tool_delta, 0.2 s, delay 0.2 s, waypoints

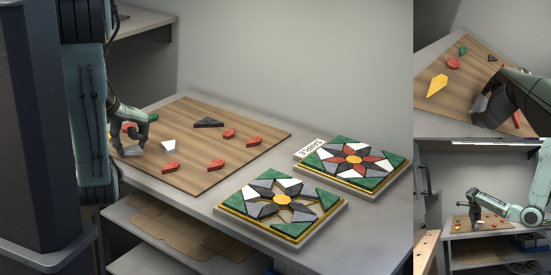R -218 786 1420, 0 100 0, 80 0 60, 31, tips 19 20 149, 19 89 150, 8 53 80, -13 49 71. Base. Camera 821, 0 47 88, 100 -1 0

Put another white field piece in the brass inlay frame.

R497501479500501499486t501510499i501489499m500500497r500501497 B500500500
